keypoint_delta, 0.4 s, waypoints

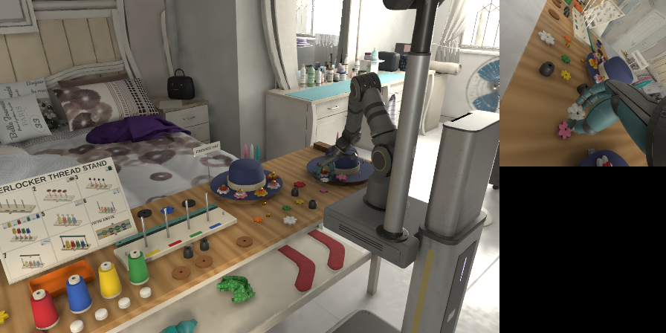R 306 708 1464, 0 100 0, -100 0 -8, 31, tips 12 16 104, 21 59 105, 5 60 105. Base. Camera 784, -1 40 92, 100 2 0

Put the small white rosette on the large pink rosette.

R576465572486499504518499496t501512498i499495499m500495499 B500500500
